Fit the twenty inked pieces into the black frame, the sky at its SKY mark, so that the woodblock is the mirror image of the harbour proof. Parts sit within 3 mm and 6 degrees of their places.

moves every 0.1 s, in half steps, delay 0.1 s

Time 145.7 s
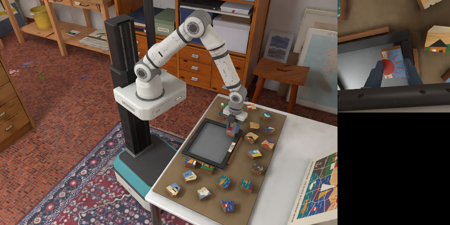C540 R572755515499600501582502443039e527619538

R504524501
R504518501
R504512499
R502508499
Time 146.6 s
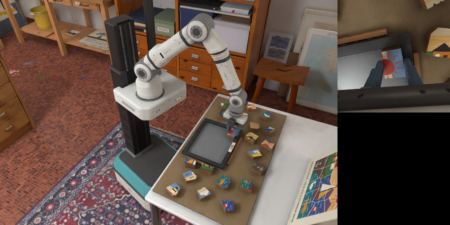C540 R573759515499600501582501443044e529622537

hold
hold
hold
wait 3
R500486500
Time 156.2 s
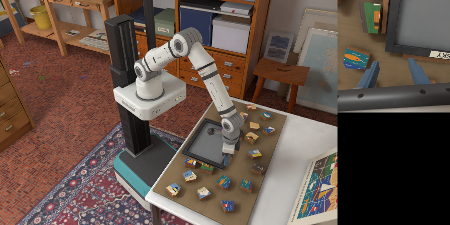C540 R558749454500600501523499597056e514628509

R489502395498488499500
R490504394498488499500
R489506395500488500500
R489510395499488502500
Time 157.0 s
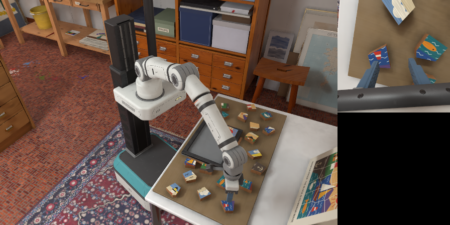C540 R553752413499600501506499600056e511657488

R497510464
R500504484
hold
hold
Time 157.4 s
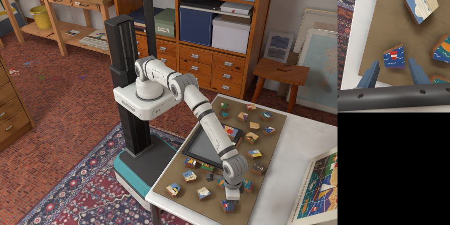C540 R553753410500600501505499600056e510662486

R499502502
hold
R500504500
R500518500
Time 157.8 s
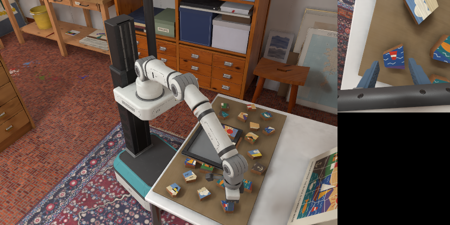C540 R553754410500600500505500600056e510662486

R502532501
R501538502
R499534502
R500520500
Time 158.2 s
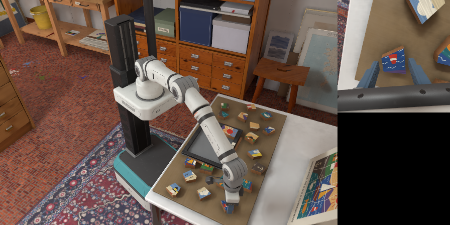C540 R554760410500600501505500600056e511666485

R500508500
hold
R500502500500500500476
hold
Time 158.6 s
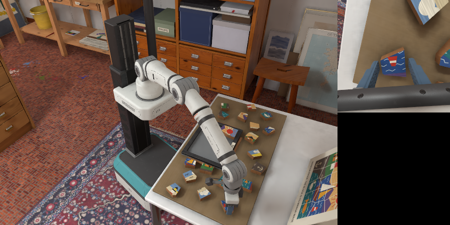C540 R554761410500600500505500600056e511667485

hold
hold
hold
hold
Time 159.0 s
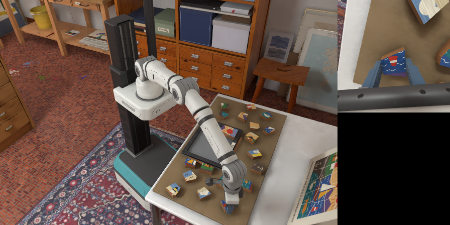C540 R554761410500600500505500600044e511667485

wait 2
R499482502
R499462502
R498444506
R500444515500502500500
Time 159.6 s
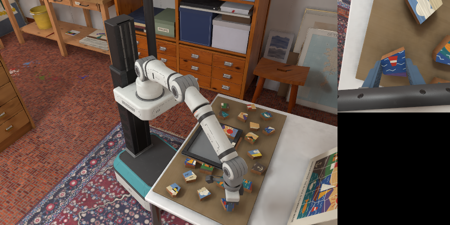C540 R553752411500600500505500600044e511662486

R500462537502504501500
R500484562502506501500
R502496585500510500500
R501500602500512500500
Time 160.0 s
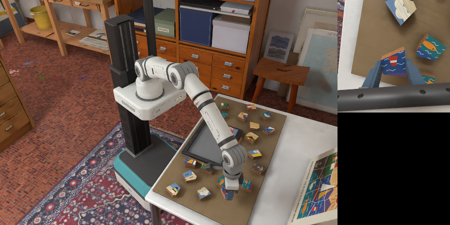C540 R554749423500600500510500600044e510647492

R501502612500512500500
R500502614502514501500
R501500616502514501500
R502502615502514501500
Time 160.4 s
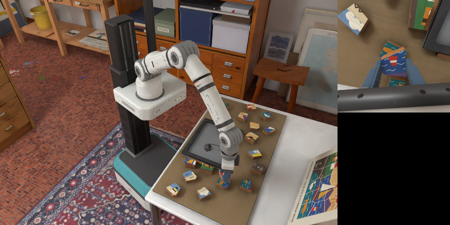C540 R554748447500600500519500598044e511631504

R500502614500512500500
R500502614500512500500
R500502614502514501500
R502502615502514501500
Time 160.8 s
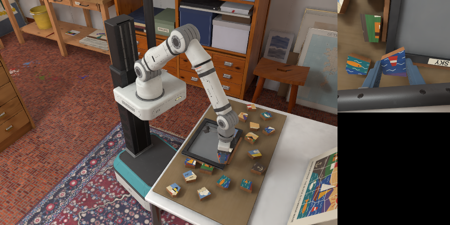C540 R554748474499600500530500595044e512621516

R502502615502512501500
R502502615502512501500
R500504614500514500500
R500508614500514500500
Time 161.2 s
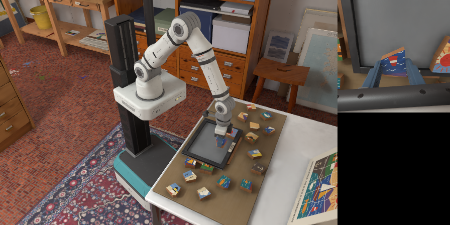C540 R554749495499600500538501592044e514614529

R502510615502512501500
R502510613502512501500
R501512602502512501500
R501512587501510498500
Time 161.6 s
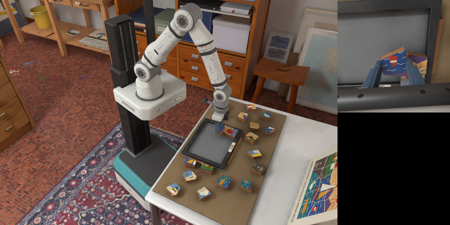C540 R554750519498600500546501589044e516610540

R502510563501508498500
R500508539
R499506518502502501500
hold
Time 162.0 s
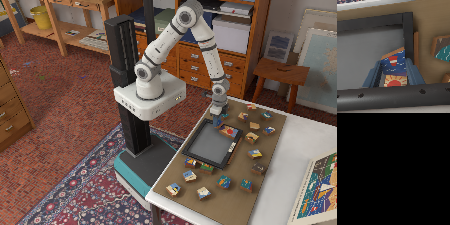C540 R554752528499600500550501587044e518610545

hold
hold
R501504498
R501510498498500499500
R500518500
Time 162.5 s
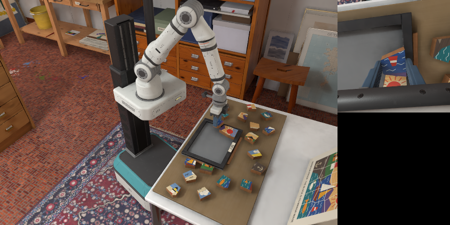C540 R554753528499600499550501587044e518610544

R499524502
R502526501
R502524501
R499518502
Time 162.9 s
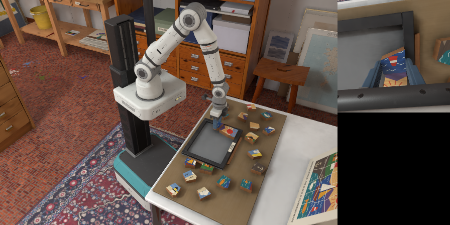C540 R554757528499600499550501587044e522613543

R499512502
R500508500
hold
R500502500
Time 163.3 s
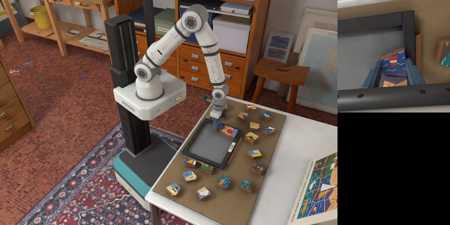C540 R554759528499600499550501587044e523614543

hold
R499502502500500500510
R500502500500500500508
hold
hold
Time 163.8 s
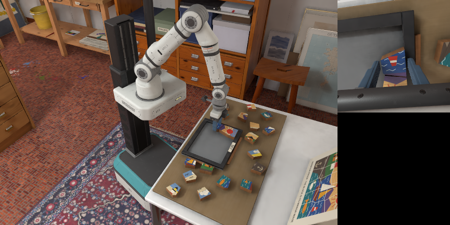C540 R554759528499600499550501587054e523614543

hold
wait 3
R500488500
R500472500
R498458491
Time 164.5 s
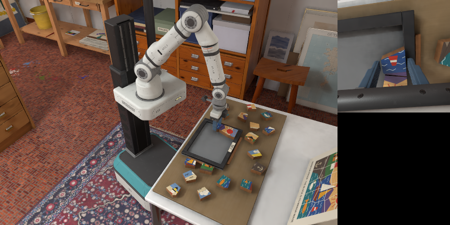C540 R554757528499600499550501587052e521612544

R498458477500502500513
R499472450500504500500
R499490429500504500500
R499498411500506500500
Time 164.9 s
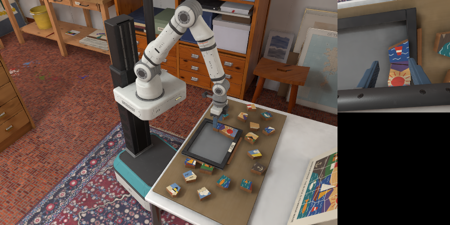C540 R554749521499600499552501586065e515609541

R498502400500506500500
R497502396500506500500
R499502396500506500500
R499502396500508500500
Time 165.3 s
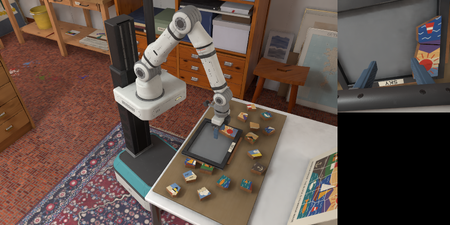C540 R554749500500600500555500583065e514613529

R499502396498508499500
R497502396498506499500
R497502396500506500500
R499504396500508500500
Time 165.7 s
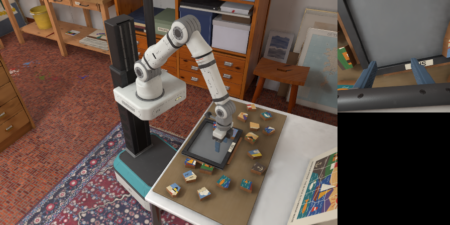C540 R554749478500600500559500581065e512620518

R499506396500508500500
R499510396498506501500
R497512398498506499500
R498514408500506500500
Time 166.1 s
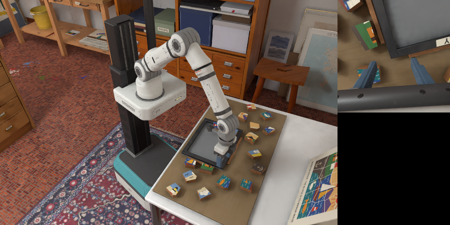C540 R554750456499600501563500577065e512629507

R499514421500506500500
R499512444
R499508465
R500504484
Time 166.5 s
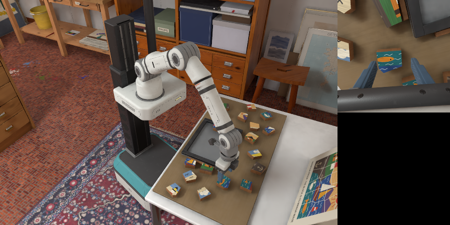C540 R553753441500600501566499575065e512637500

hold
hold
hold
hold
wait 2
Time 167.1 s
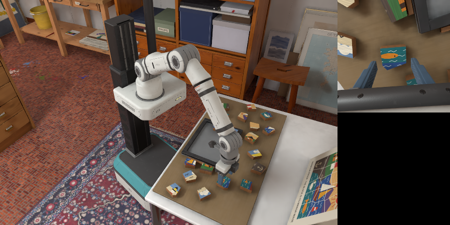C540 R554753440500600501566500575065e512637499

R501502502
hold
hold
hold
R498518499
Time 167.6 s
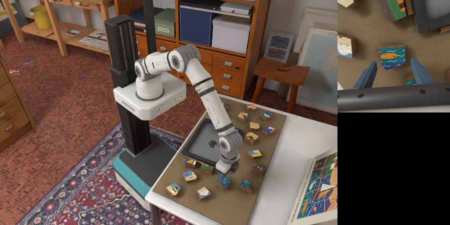C540 R554753440500600501566500575065e512637499

R500534500
R500540500
R500532500
R499520502
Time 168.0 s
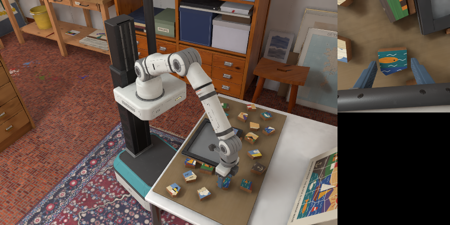C540 R554760440500600501566500575065e513641498

R500508500
hold
R500500500500500500477
hold
hold
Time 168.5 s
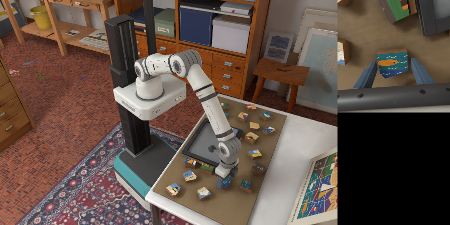C540 R554761440500600501566500575059e513642497

hold
hold
hold
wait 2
R500482500
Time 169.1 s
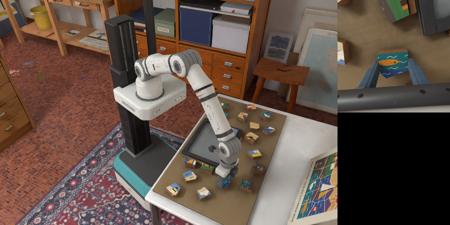C540 R554761440500600501566500575053e513642497

R499462502
R498446508
R498446516
R496464536500498500500
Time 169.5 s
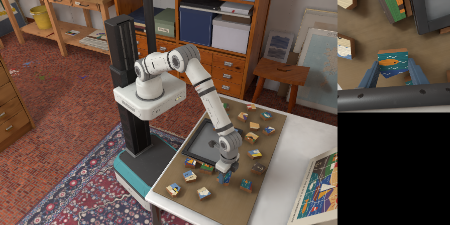C540 R554750441500600501566500575053e511635501

R494484559500496500500
R492498583500494500500
R489502601500494500500
R488502611502492501500
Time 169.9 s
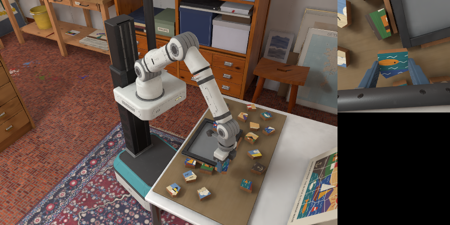C540 R552748461500600500562500578053e510625510

R488502613502492501500
R488502611502492501500
R488502613500492500500
R488502613500492500500
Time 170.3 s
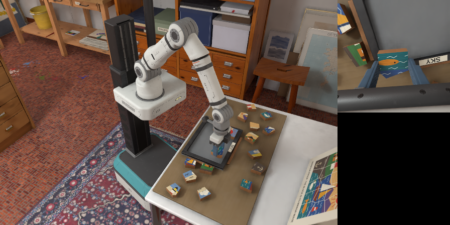C540 R549748482500600500558500581053e510616521

R488502613502492501500
R490504611502492501500
R490506611500492500500
R488510611500492500500
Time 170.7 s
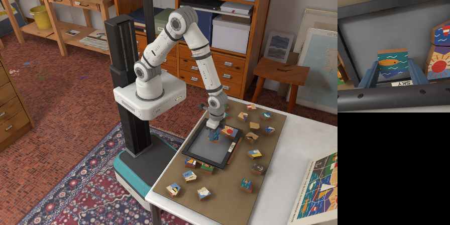C540 R547749508499600500553501585053e511610533

R489512609502492501500
R491512601502494501500
R491512587502494501500
R494510561
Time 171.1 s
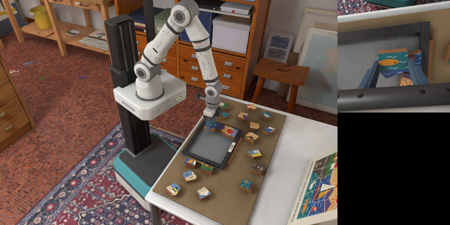C540 R544751527499600500549501587053e513607543

R496508536
R500506516500498500500
hold
hold
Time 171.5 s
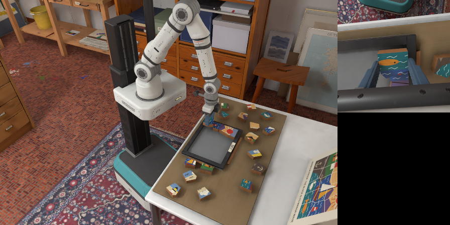C540 R544752532499600500548501588053e514607546

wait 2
R500504500
R500508500
R500518500
R499524502
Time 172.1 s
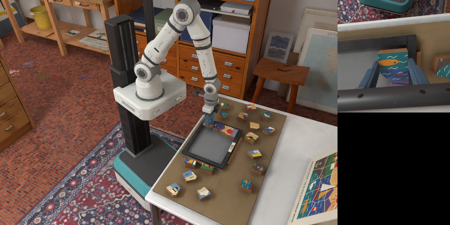C540 R544753532499600500548501588053e515608545

R499526502
R499524504
R501520504
R501514504
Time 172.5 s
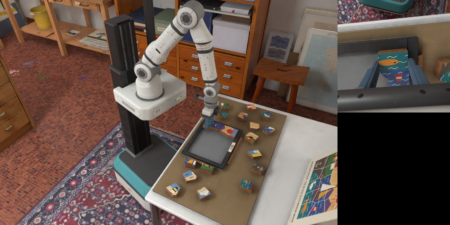C540 R544758532499600500548501588053e519611544

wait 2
R499502502
hold
R500502500500500500510
R500502500500500500508
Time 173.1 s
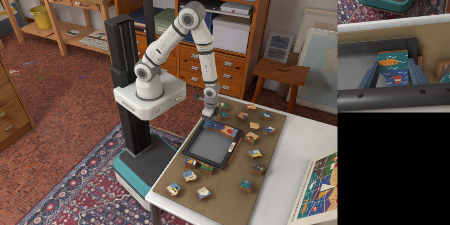C540 R544758533499600500548501588055e520611544

hold
hold
hold
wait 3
R500488500
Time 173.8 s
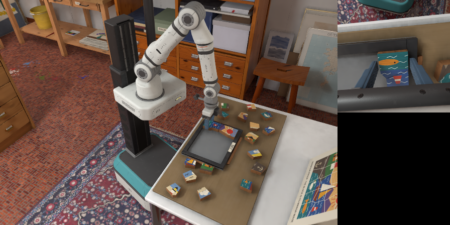C540 R544758533499600500548501588061e520612544

R498472499
R496460491500498500500
R492458477502494501503
R485472455502488501500
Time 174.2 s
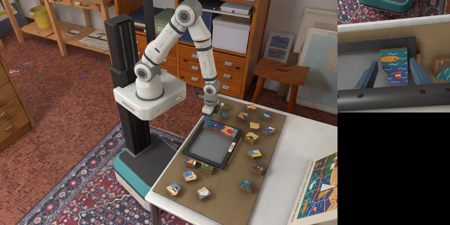C540 R544752531499600500547500588061e513606545

R479490434500484500500
R473500418500480500500
R468502406500476500500
R467502402498474499500
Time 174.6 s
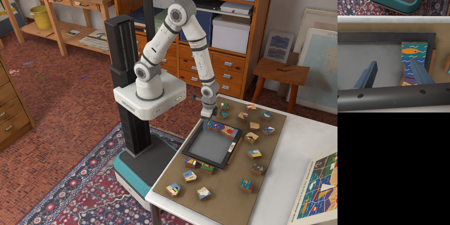C540 R539749517499600501535499594064e507606536

R467502402498474501500
R467502402498474501500
R467502400500474500500
R467502400500476500500
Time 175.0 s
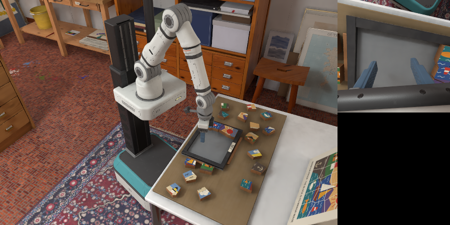C540 R532749496500600501516499599064e502609525

R467502400498476499500
R467504402498474501500
R466506404498474501500
R467510402500474500500
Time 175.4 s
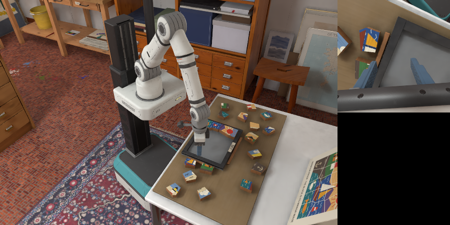C540 R525749475500600501497499600064e497613515

R468512404500476500500
R470514413498478499500
R475514425498480499500
R482512445498486501500
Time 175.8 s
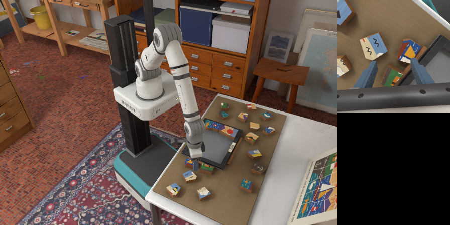C540 R519752456500600501480499598064e494620504

R488508468499492502500
R495504486
hold
hold
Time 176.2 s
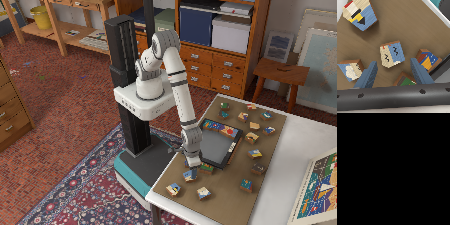C540 R517753449500600501475499597064e493622502

hold
R500518500
R500534500
R500540500
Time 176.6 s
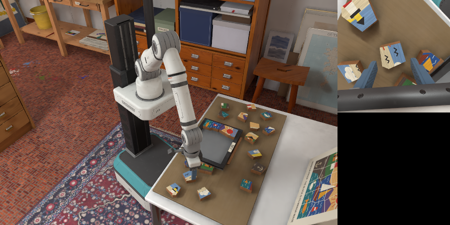C540 R517756449499600501475499597064e494624500

R500532500
R498520501
hold
hold
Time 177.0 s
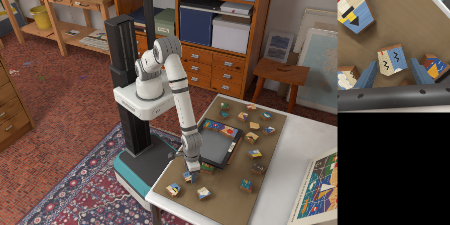C540 R516760449500600501475499597064e495627498

R500502500500500500476
hold
hold
hold
hold
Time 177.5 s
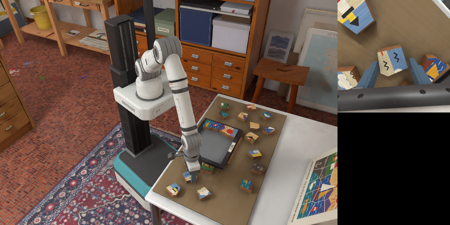C540 R517760449499600501475499597053e495627498

hold
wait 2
R500482500
R501464502
R503448505500504500500
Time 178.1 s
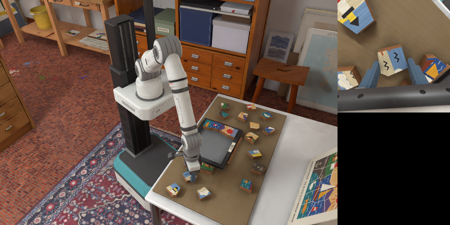C540 R517758449500600501475499597052e494624500

R508448510500512500500
R519464520500528500500
R530486533500546500500
R545500548500566500500
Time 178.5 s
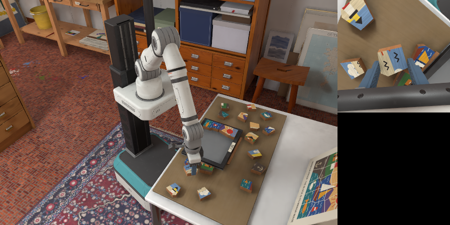C540 R519749452500600501489499599052e494619506

R554502560500580500500
R557502565501588498500
R559502566501590498500
R559502564502590499500
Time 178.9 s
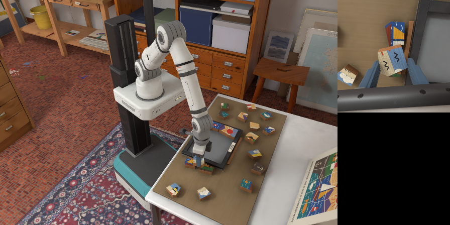C540 R530749465500600500547500588052e501616513

R559500564502590501500
R559502566500590500500
R559502566500590500500
R559504566501592498500
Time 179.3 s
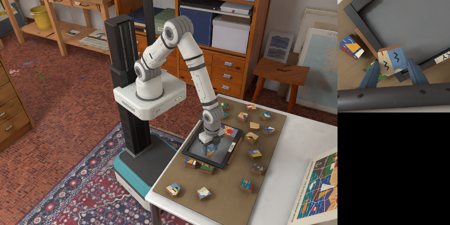C540 R543749479499600500591501541052e508615520

R559506566501592498500
R559508566501590498500
R559510564502588499500
R553512558502582499500
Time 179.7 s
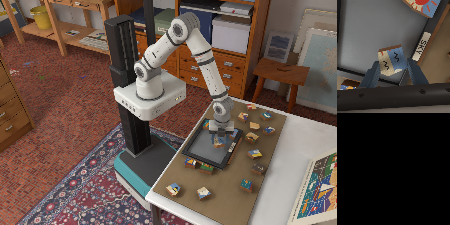C540 R557750494500600500595501469052e515616527

R545512549500570500500
R532510536500550500500
R521508522500532500500
hold
